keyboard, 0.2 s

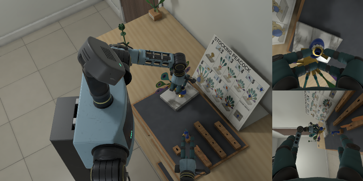R 32 1454 790, 13 20 97, 4 98 -21, 112, tips 19 -66 131, 19 66 131, -19 66 131, -19 -66 131. L 16 1574 1219, -3 100 5, -53 2 -85, 23, tips 19 20 109, 19 -19 108, -19 -6 108, -19 6 108. Base. Camera 1669, -11 78 61, 99 14 0

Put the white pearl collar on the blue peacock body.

L> f1 x14
